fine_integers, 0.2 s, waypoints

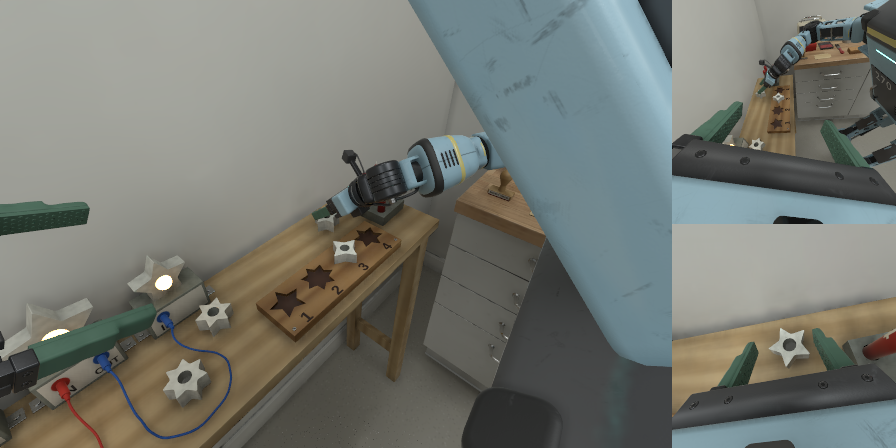R 645 -291 68, 76 -6 -65, -7 -100 0, 77. L 490 211 370, -1 -92 -40, -93 16 -34, 110. Base. Camera 218 255 566, 47 -63 -62, -81 -59 -1
64483,-29079,6811,28209,-964,13046,7688,49020,21051,37019,12327,-18301,11928,11000,0,0,0

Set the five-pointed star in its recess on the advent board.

65958,-29253,2982,28210,-962,13046,7688,49060,21048,37007,12339,-18289,11931,11000,-27,8,-1
